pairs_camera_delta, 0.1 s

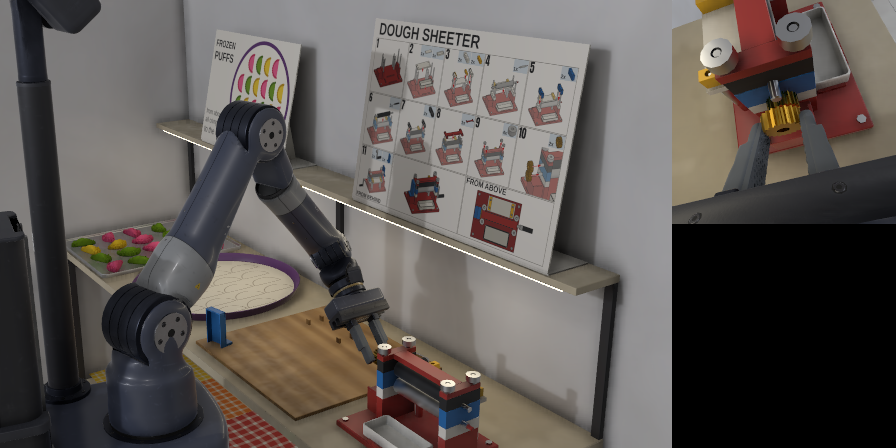R 78 243 1714, 40 85 -34, -82 17 -54, 29. Base. Camera 1669, 0 -95 -31

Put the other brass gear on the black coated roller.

position x=+3 y=+1 z=-5 grip=-8 | base forward=+0 left=+0 turn_left=+0.0
